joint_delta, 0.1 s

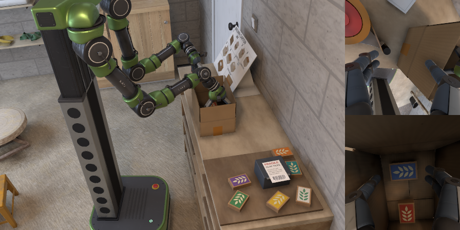R joints -38 20 79 -31 -69 -154, 563 47 86, 5 -26 -96, -98 -18 0, 96, tips 0 -57 145, 12 56 147, -12 57 146. L joints 38 0 106 71 -101 96, 477 313 147, 31 -37 -88, 38 -79 47, 99, tips 0 59 145, 12 -58 146, -12 -58 147. Torso joints 725. Base. Camera 503 -1363 1193, -10 78 -61, 99 6 -8

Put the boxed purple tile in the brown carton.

R500520604518391434500t500500500i500500500m500499500 L500500500500500500501t500500500i500500501m500500500 B500500500
